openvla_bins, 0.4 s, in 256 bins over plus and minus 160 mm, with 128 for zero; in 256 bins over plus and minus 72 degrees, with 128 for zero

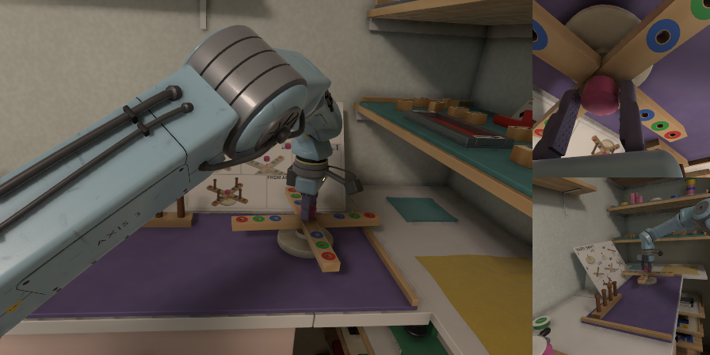R 82 73 705, -5 92 38, -38 33 -86, 42. Camera 418, 5 -93 -38

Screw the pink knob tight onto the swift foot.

137 128 129 131 72 105 149
